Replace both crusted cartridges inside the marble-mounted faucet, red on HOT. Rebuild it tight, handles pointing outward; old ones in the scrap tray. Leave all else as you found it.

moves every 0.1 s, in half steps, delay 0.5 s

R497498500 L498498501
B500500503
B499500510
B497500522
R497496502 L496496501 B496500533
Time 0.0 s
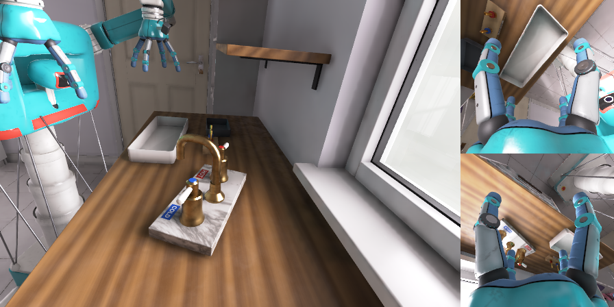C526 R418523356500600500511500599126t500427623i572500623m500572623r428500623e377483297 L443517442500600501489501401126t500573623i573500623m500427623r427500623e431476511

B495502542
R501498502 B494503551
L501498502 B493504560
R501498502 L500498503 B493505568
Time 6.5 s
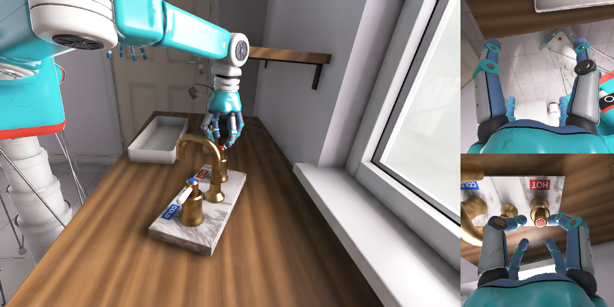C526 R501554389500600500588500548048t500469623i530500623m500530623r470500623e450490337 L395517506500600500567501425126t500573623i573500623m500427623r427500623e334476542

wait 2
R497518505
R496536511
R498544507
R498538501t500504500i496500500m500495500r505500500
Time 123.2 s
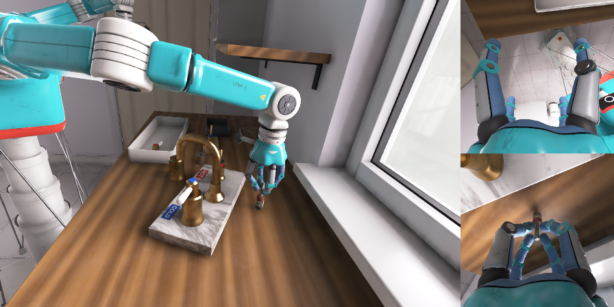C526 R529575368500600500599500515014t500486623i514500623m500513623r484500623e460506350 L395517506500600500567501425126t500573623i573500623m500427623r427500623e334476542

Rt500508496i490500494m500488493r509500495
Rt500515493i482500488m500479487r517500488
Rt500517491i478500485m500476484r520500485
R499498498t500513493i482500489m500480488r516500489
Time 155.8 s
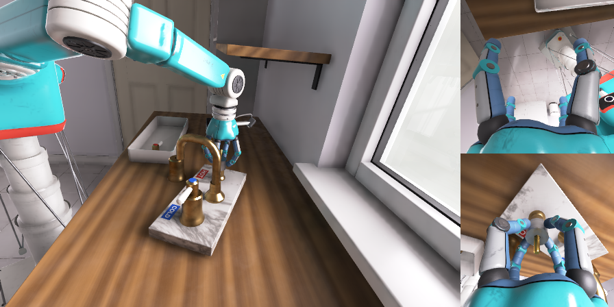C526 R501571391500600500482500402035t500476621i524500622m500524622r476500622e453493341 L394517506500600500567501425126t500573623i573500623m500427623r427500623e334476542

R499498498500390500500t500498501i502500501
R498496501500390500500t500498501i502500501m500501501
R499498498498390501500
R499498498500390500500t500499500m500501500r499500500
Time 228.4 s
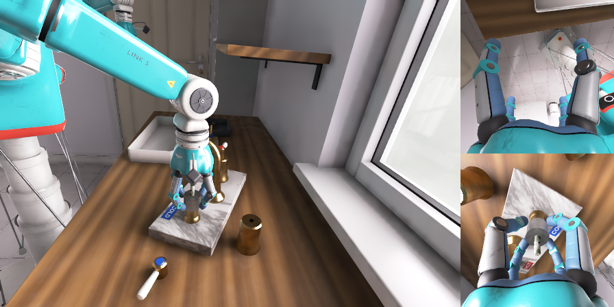C526 R488572348500600500425500566043t500472623i529500623m500528623r472500623e430485318 L394517506500600500567501425126t500573623i573500623m500427623r427500623e334476542

R499498498500610500500
R499496498500610500500
R499498498502610499500
R500498500502610499500
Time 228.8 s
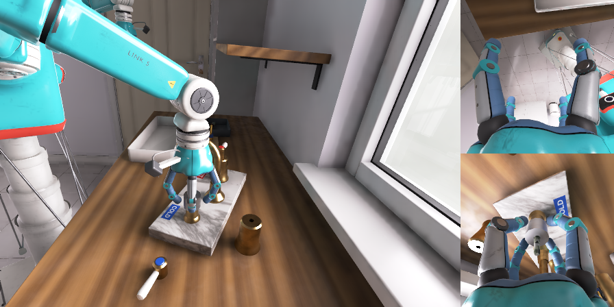C526 R488572348500600500499500600043t500472623i529500623m500528623r472500623e430485318 L394517506500600500567501425126t500573623i573500623m500427623r427500623e334476542

R499498498503610500500t500504500i495500500m500496500r503500500
R500496500502602499500t500512500i488500500m500488500r511500500e499504498
R500496500500588500500t500511500
R498498501500554500500t500507497i489500496m500489496r510500497
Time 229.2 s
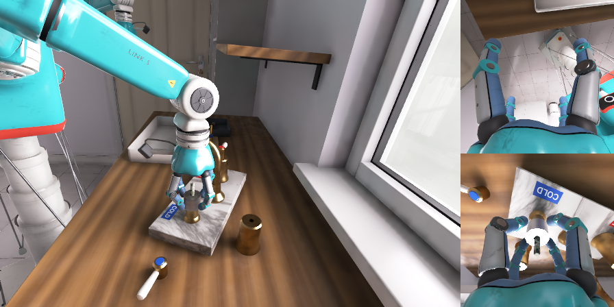C526 R488572348500600500574500568043t500472623i529500623m500528623r472500623e430485318 L394517506500600500567501425126t500573623i573500623m500427623r427500623e334476542

R499498498t500517490i477500486m500476486r523500487
R499494498500502500500t500526483i466500474m500465474r535500475
R499490498500494500500t500526483i465500474m500465474r535500475
R499488498500456500500t500526483i465500474m500465474r535500475
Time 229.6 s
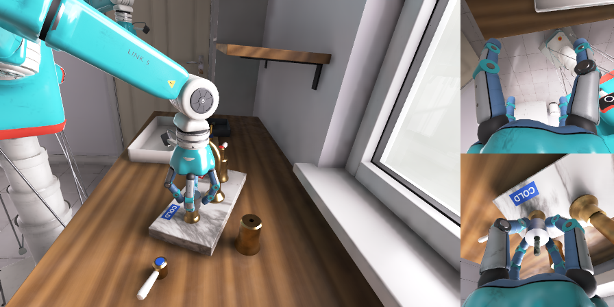C526 R488572348500600500600500495033t500477624i523500624m500523624r476500623e430484318 L394517506500600500567501425126t500573623i573500623m500427623r427500623e334476542

R499488498500416500500m500465474
R500488500500398500500r535500474
R500488500500392500500
R499488498500390500500
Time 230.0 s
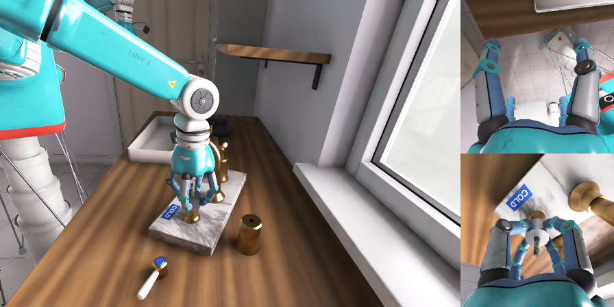C526 R488572348500600500598500481029t500479623i521500622m500521623r479500622e430485318 L395517506500600500567501425126t500573623i573500623m500427623r427500623e334476542

R500488500500390500500e495506494
R500488500500390500500
R500488500500390500500
R500488500499390498500
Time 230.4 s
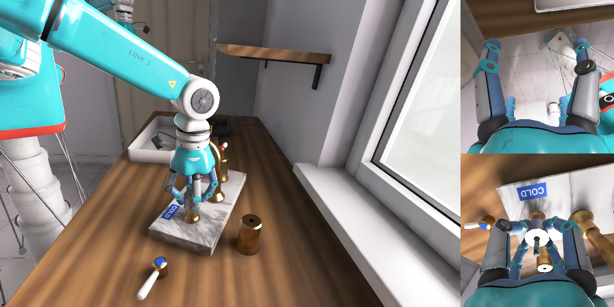C526 R488572348500600500591501541029t500479622i521500622m500521623r479500622e430485319 L395517506500600500567501425126t500573623i573500623m500427623r427500623e334476542

R500490500499390498500
R500490500500388500500
R500490500500390500500
R500490500499390498500
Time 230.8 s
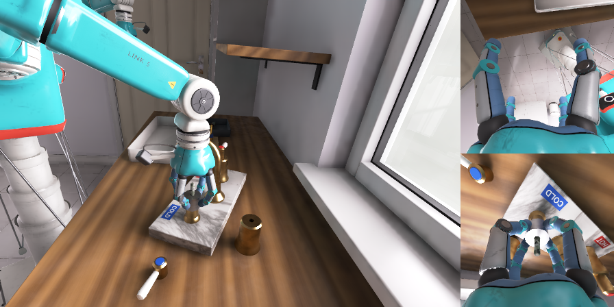C526 R488572348499600500520500598028t500479622i521500622m500521623r479500622e430485318 L395517506500600501567501425126t500573623i573500623m500427623r427500623e334476542

R500490500499390498500
R500490500500390500500
R500490500500390500500e496506495
R500490500499392498500
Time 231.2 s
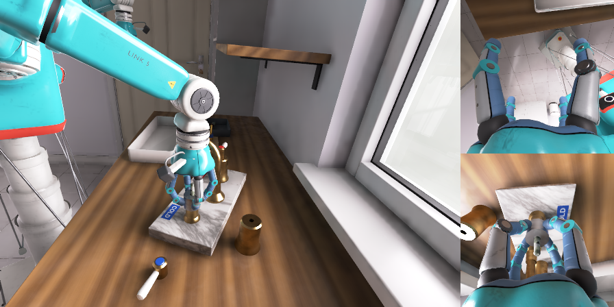C526 R488572348499600500449500586028t500479622i521500622m500521623r479500622e430485318 L395517506500600500567501425126t500573623i573500623m500427623r427500623e334476542

R500490500499402498500
R498490501500440500500
R498490501500478500500
hold
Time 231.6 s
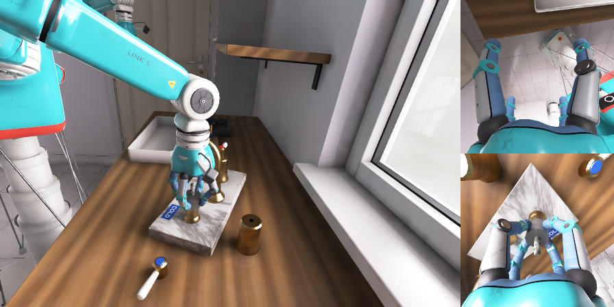C526 R488572348499600500402499520028t500479622i521500622m500521623r479500622e430485318 L395517506500600500567501425126t500573623i573500623m500427623r427500623e334476542

hold
R500494500t500520489i472499483m500471482r528499483
R500496500500504500500t500507497i489500496m500489496r511500496
R500496500500512500500t500499500i501500500m500501500r499500500
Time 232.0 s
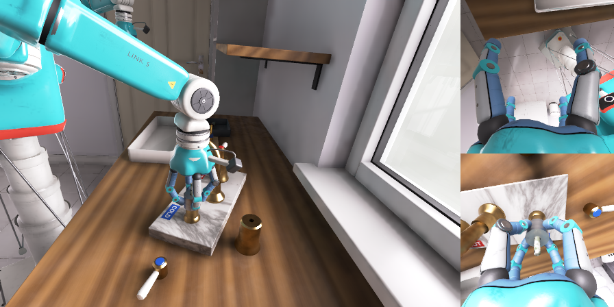C526 R488572348499600500407499464028t500479622i521500622m500521623r479500622e430486318 L395517506500600500567501425126t500573623i573500623m500427623r427500623e334476542

R500496500500522497500t500498500i502500500m500502500r498500500
R498498501500550497500t500497500i503500500m500502500r497500500
R497498500500580500500t500496500i503500500m500502500r497500500
R497498500501598502500t500496500i505500499m500504499r496500500
R499498498500606500500t500497500i504500499m500504499
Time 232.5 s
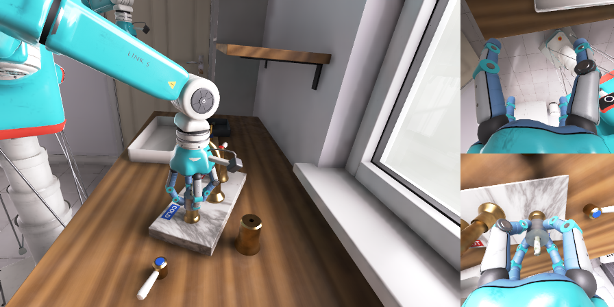C526 R488572348499600500406499465029t500479622i521500623m500521623r478500622e430486318 L394517506500600500567501425126t500573623i573500623m500427623r427500623e334476542

R499498498500608500500t500498500i503500500m500503500r497500500
R497498500502610499500
R499498498502610499500e498504497
R499498498500610500500
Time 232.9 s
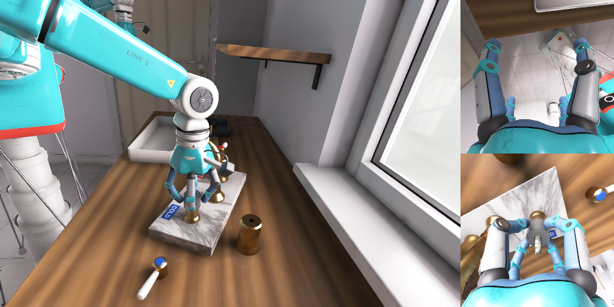C526 R488572348500600500400500501036t500475623i525500623m500525623r475500623e430485318 L394517506500600500567501425126t500573623i573500623m500427623r427500623e334476542

R499498498500610500500
R499498498502610499500
R499498498502610499500
R499498498500610500500
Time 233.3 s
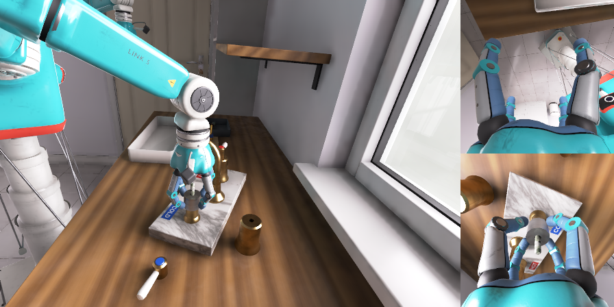C526 R488572348500600500441500580043t500472623i529500623m500529623r472500623e430485318 L394517506500600500567501425126t500573623i573500623m500427623r427500623e334476542

R500498500500610500500
R500496500502610499500
R497496500502610499500e498504497
R497496500502608499500t500503500i496500500m500496500r503500500
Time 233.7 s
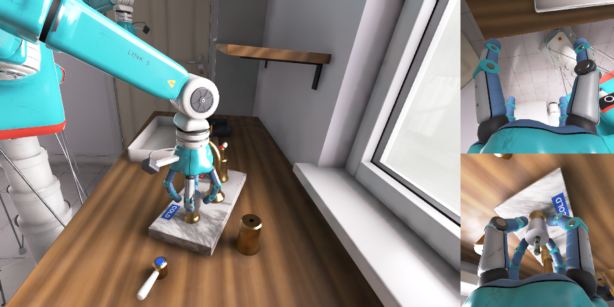C526 R488572348500600500509500600043t500472623i529500623m500529623r471500623e430485318 L394517506500600500567501425126t500573623i573500623m500427623r427500623e334476542

R500498500502602499500t500511500i489500500m500488500r511500500
R499498498500590500500i488500500
R499498498500554500500t500502499i495500498m500495498r504500498
R500498500502518499500t500510494i484500492m500483491r516500492
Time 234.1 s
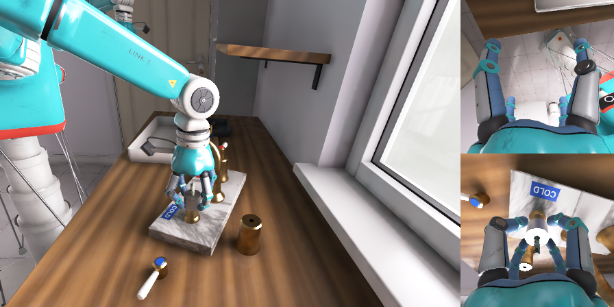C526 R488572348500600500580500559043t500472623i529500623m500529623r471500623e430484319 L394517506500600500567501425126t500573623i573500623m500427623r427500623e334476542

R500494500t500521487i470500480m500469479r530500481
R499490498500494500500t500527483i464500473m500464473r536500474
R499488498500456500500i465500474r535500475
R500488500500416500500t500525484i465500475m500465475
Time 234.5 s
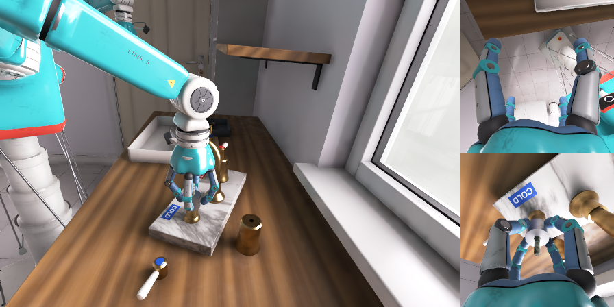C526 R488572348500600499599500483032t500477624i523500624m500523624r477500624e430485318 L394517506500600500567501425126t500573623i573500623m500427623r427500623e334476542

R500488500500398500500r534500476
R500488500500392500500
R500488500499390498500
R500488500499390498500e495506494
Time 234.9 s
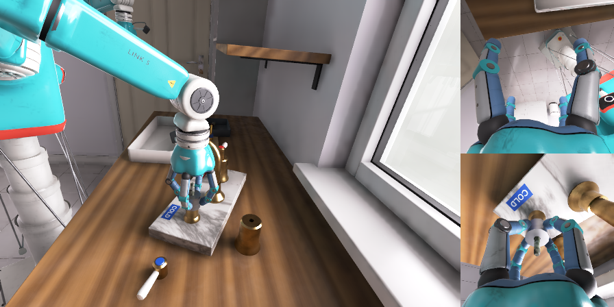C526 R488572348500600500598500481029t500479622i521500622m500521622r479500622e430485318 L395517506500600500567501425126t500573623i573500623m500427623r427500623e334476542

R500488500500390500500
R500488500500390500500
R500488500499390498500
R500488500499390498500
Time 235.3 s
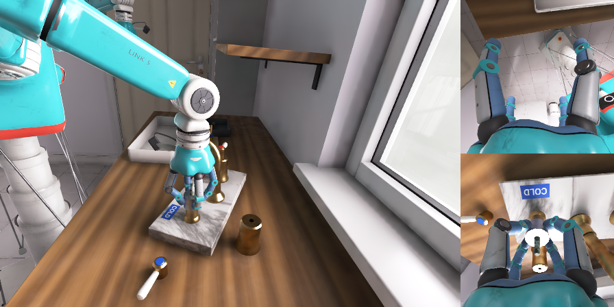C526 R488572348499600500586500551029t500479622i521500622m500521622r479500622e430484318 L395517506500600500567501425126t500573623i573500623m500427623r427500623e334476542

R500490500500388500500
R500490500498390501500
R500488500499390498500
R500490500499390498500
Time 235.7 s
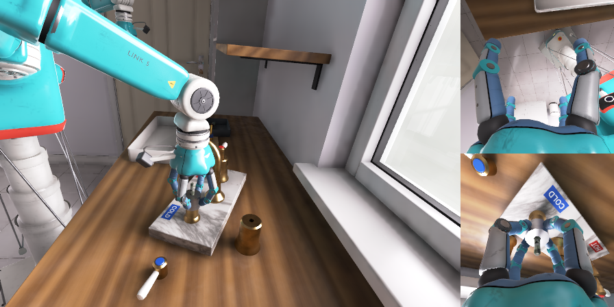C526 R488572348500600500520500598029t500479622i521500622m500521622r479500622e430485318 L395517506500600500567501425126t500573623i573500623m500427623r427500623e334476542

R500490500500390500500e496506495
R500490500500390500500
R500490500499392498500
R500490500499402498500
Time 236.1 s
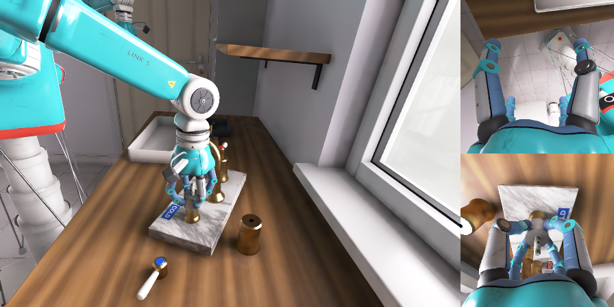C526 R488572348499600500441500581029t500479621i521500622m500521622r479500622e430485318 L395517506500600500567501425126t500573623i573500623m500427623r427500623e334476542

R500490500500440500500
R500490500500478500500
hold
hold
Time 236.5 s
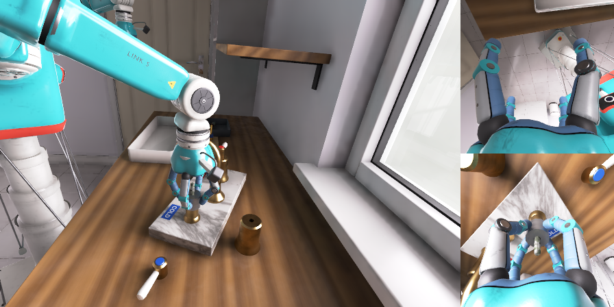C526 R488572348500600500401499510029t500479621i521500622m500521622r479500622e430486318 L395517506500600500567501425126t500573623i573500623m500427623r427500623e334476542

R500494500499502498500t500519489i472499483m500472483r527499483
R500496500499504498500t500507497i490500496m500489496r510500496
R500496500500510500500t500499500i501500500m500501500r499500500
R500496500500522500500t500498500i502500500m500502500r498500500
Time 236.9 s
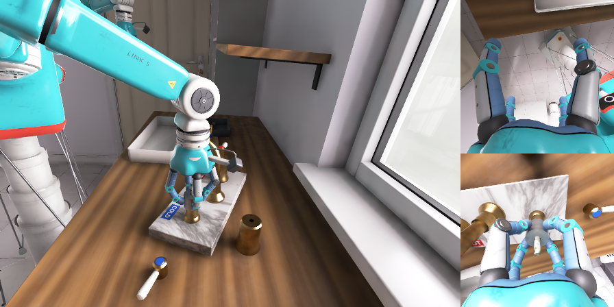C526 R488572348499600500407499464029t500479621i521500622m500521622r479500622e430486318 L395517506500600500567501425126t500573623i573500623m500427623r427500623e334476542

R500498500502552499500t500497500i503500500m500502500r498500500
R497498500502580499500r498500500
R497498500500598500500t500499500m500500499
R497498500500606500500r499500500
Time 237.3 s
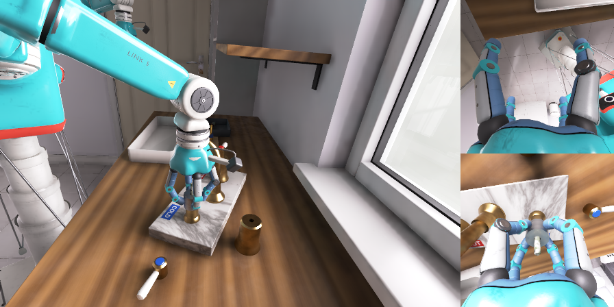C526 R488572348500600500406500465031t500478622i522500622m500522622r478500622e430486318 L394517506500600500567501425126t500573623i573500623m500427623r427500623e334476542

R497498500500610500500
R499498498500610500500i501500500m500501500e499504498
R499498498500610500500t500498500i502500500m500502500r498500500
R499498498502610499500t500497501m500503501
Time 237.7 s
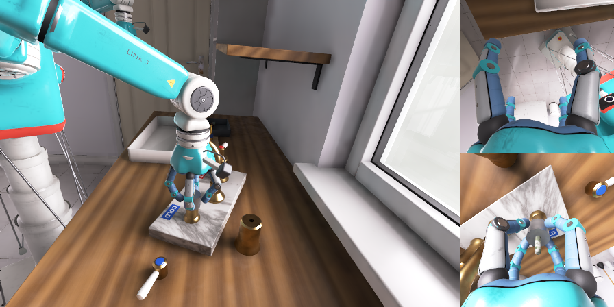C526 R488572348500600500402500520037t500475622i525500622m500525623r475500622e430485318 L394517506500600500567501425126t500573623i573500623m500427623r427500623e334476542

R497498500502610499500t500497501i502500501r497500501
R500498500500610500500t500498501
R500498500500610500500
R499498498502610499500i501500500m500501500
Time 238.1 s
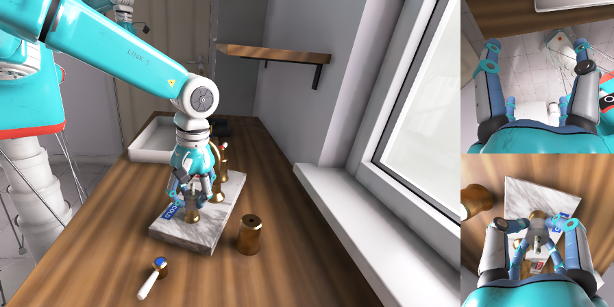C526 R488572348500600500440500580037t500475622i526500622m500525622r475500622e430485318 L394517506500600500567501425126t500573623i573500623m500427623r427500623e334476542

R499496498502610499500t500499500
R499496498502610499500e498504497
R500498500502610499500
R498498501503610500500t500504500i496500500m500496500r504500500
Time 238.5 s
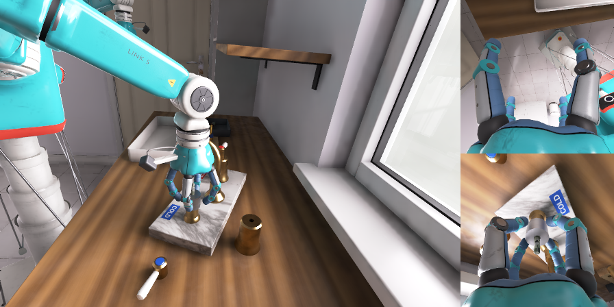C526 R488572348500600499520501598042t500472623i528500623m500528623r472500623e430485318 L394517506500600500567501425126t500573623i573500623m500427623r427500623e334476542

R497498500501602502500t500511500i488500500m500488500r512500500
R499498498500588500500t500511500r511500500
R499498498500554500500t500507498i488500496m500489496r512500496
Rt500516491i476500486m500477486r525500485
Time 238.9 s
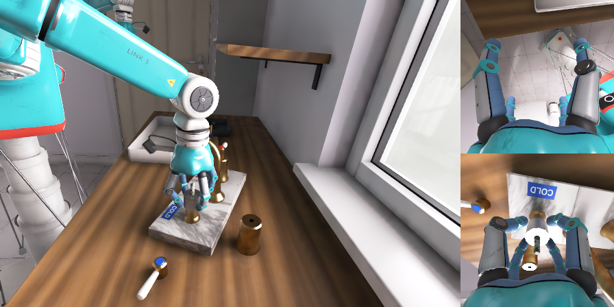C526 R488572348501600500586500551044t500471623i529500623m500529623r472500623e430485318 L394517506500600500567501425126t500573623i573500623m500427623r427500623e334476542

R500494500t500525483i465500473m500465473r536500472
R500490500499492498500t500526483i464500473m500465474r537500472
R500488500499456498500i464500473m500465474
R500488500502418499500
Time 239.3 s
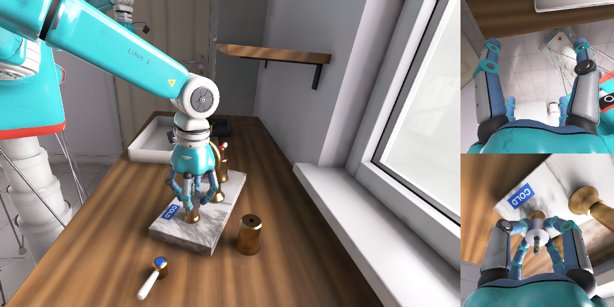C526 R488572348500600500598500481031t500478624i522500624m500522624r478500624e430484318 L394517506500600500567501425126t500573623i573500623m500427623r427500623e334476542

R500488500500398500500
R500488500500392500500
R500488500500390500500e496506495
R500488500499390498500
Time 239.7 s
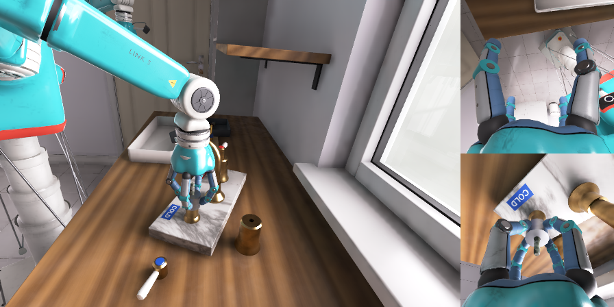C526 R488572348500600499599500487028t500479622i521500623m500521622r479500623e430485318 L395517506500600500567501425126t500573623i573500623m500427623r427500623e334476542

R500488500499390498500
R500488500500390500500
R500488500500390500500
R500490500500390500500
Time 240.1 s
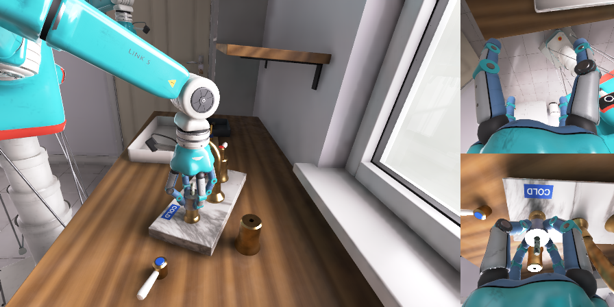C526 R488572348499600500581500559028t500479622i521500623m500521622r479500623e430484319 L395517506500600500567501425126t500573623i573500623m500427623r427500623e334476542

R500490500500390500500
R500488500500390500500
R500490500499390498500
R500490500499390498500e496506495
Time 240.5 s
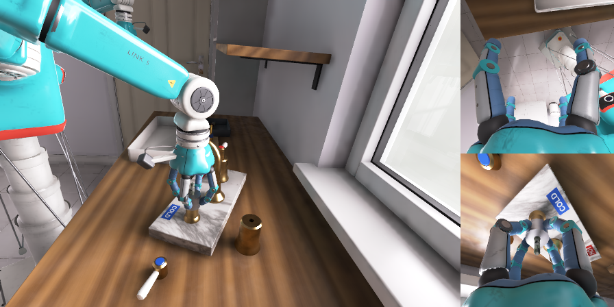C526 R488572348500600500510500600028t500479622i521500623m500521622r479500623e430485318 L395517506500600500567501425126t500573623i573500623m500427623r427500623e334476542

R500490500500390500500
R500490500500390500500
R498490501500392500500
R498490501500402500500
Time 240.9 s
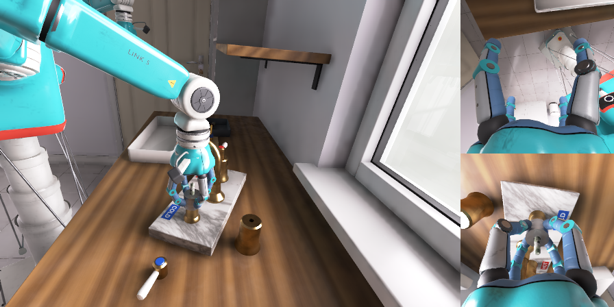C526 R488572348499600500433499574028t500479622i521500623m500521622r479500623e430485318 L395517506500600500567501425126t500573623i573500623m500427623r427500623e334476542

R500490500499440498500
R498490501499478498500
hold
hold
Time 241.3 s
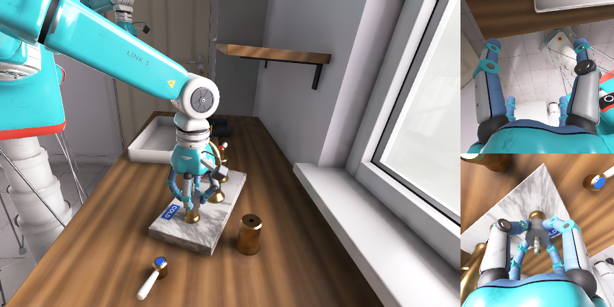C526 R488572348500600500400500500028t500479622i521500623m500521622r479500623e430486318 L395517506500600500567501425126t500573623i573500623m500427623r427500623e334476542

R500494500500502500500t500520489i471500482m500472483r529500482
R500496500500504500500t500507497i489500496m500489496r511500496
R500496500500510500500t500499500i501500500m500501500r499500500
R500496500500522500500t500498500i502500500m500502500r498500500
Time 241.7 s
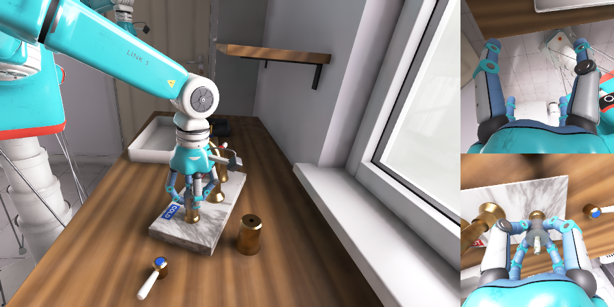C526 R488572348500600500407500464028t500479622i521500623m500521622r479500623e430485318 L395517506500600500567501425126t500573623i573500623m500427623r427500623e334476542

R498498501500550500500t500497500i503500500m500502500r497500500
R497498500500580500500t500496500i503500500m500502500r497500500
R497498500500598500500t500495501i505500500m500503500r495500500
R498498497500606500500i505500500m500503500r496500500e498504497
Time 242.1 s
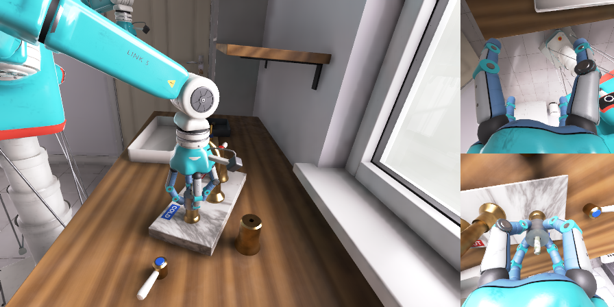C526 R488572348500600500406500466030t500479622i521500623m500522623r478500623e430485318 L394517506500600500567501425126t500573623i573500623m500427623r427500623e334476542

R499498498502610499500i503500500
R499498498502610499500
R497498500500610500500t500499500m500501500
R497498500500610500500
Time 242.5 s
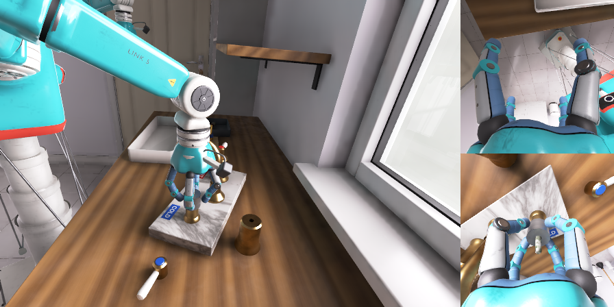C526 R488571348500600500401500510037t500475622i525500623m500525623r475500623e430485318 L394517506500600500567501425126t500573623i573500623m500427623r427500623e334476542

R499498498500610500500
R499498498502610499500
R500498500502610499500
R499498498502610499500e500506497
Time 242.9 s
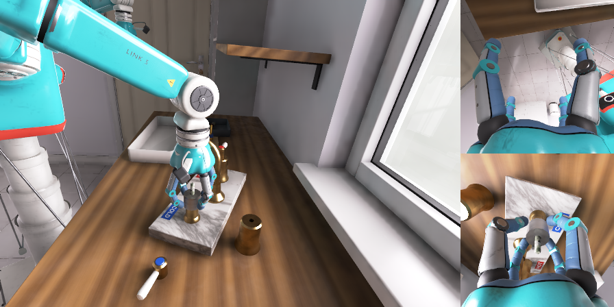C526 R488571348500600500449500586043t500472623i529500623m500528623r471500623e430485318 L394517506500600500567501425126t500573623i573500623m500427623r427500623e334476542

R499498498500610500500
R500496500502610499500
R499498498502610499500
R499498498502608499500t500504500i495500500m500496500r504500500
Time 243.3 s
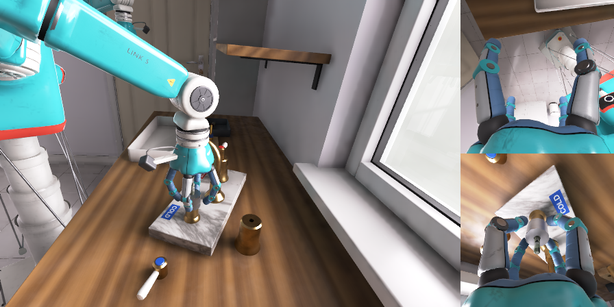C526 R488572348500600500520500598044t500471623i529500623m500528623r471500623e430485318 L394517506500600500567501425126t500573623i573500623m500427623r427500623e334476542

R499496498501602502500t500512500i488500500m500488500r512500500
R500496500501588502500t500508497i488500496m500489496r511500496
R500498500500554500500t500502500i497500500m500498500r503500500
R500498500t500508497i489500496m500490496r510500496
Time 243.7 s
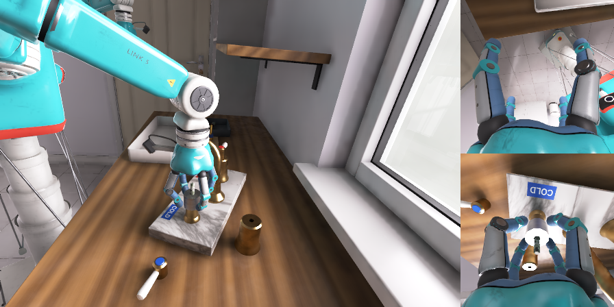C526 R488572348500600500586500551044t500471623i529500623m500528623r471500623e430485318 L394517506500600500567501425126t500573623i573500623m500427623r427500623e334476542

R500492500t500520491i474500486m500475487r526500487
R500490500502494499500t500529483i462500473m500463474r538500474
R500490500502456499500t500530481i461500470m500462472r538500471
R500490500499416498500t500529481r538500472
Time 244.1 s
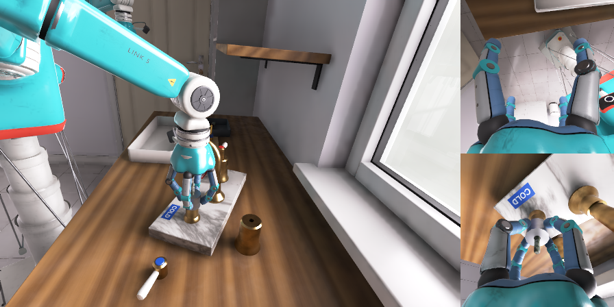C526 R488572348500600500598500481032t500477623i523500623m500522623r477500623e430484318 L394517506500600500567501425126t500573623i573500623m500427623r427500623e334476542

R500490500499398498500i462500471
R500490500500392500500e496506495
R500490500500390500500
R500490500500390500500
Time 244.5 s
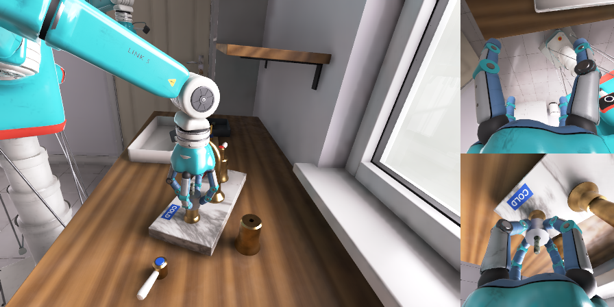C526 R488572348500600500600500494028t500479623i521500623m500521622r479500623e430484318 L395517506500600500567501425126t500573623i573500623m500427623r427500623e334476542

R500490500499390498500
R500490500499390498500
R500490500500390500500
R500490500498390501500
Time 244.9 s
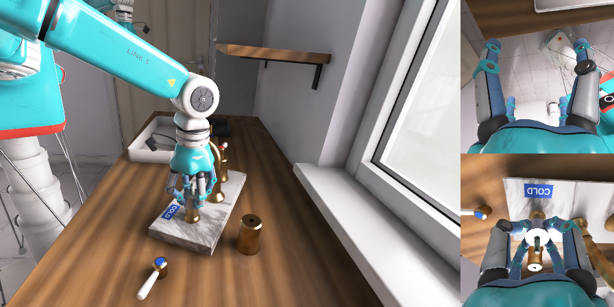C526 R488571348500600500580500559028t500479623i521500623m500521622r479500623e430485318 L395517506500600500567501425126t500573623i573500623m500427623r427500623e334476542

R500490500499390498500
R499490498500390500500e496506495
R499490498500390500500
R500492500499390498500
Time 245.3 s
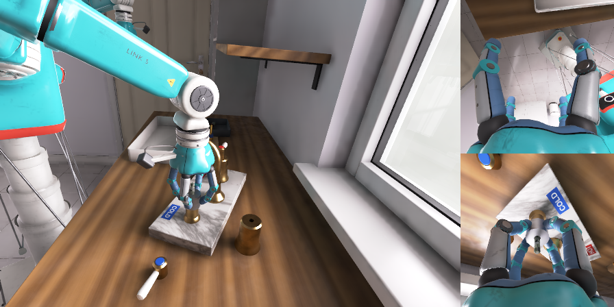C526 R488571348500600500510500599028t500479623i521500623m500521622r479500622e430485318 L395517506500600500567501425126t500573623i573500623m500427623r427500623e334476542

R500492500499390498500
R500492500498390501500
R500492500500392500500
R500492500500402500500
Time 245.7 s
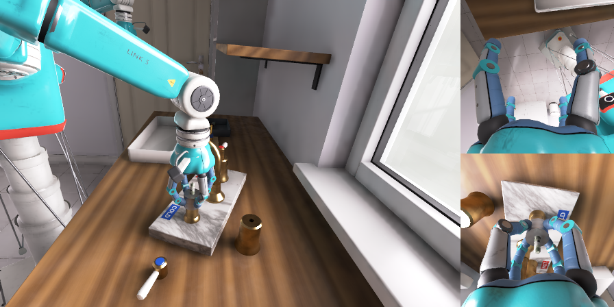C526 R488571348499600500433499574028t500479623i521500623m500521622r479500622e430485318 L395517506500600500567501425126t500573623i573500623m500427623r427500623e334476542

R500492500499440498500
R500492500499478498500
hold
hold
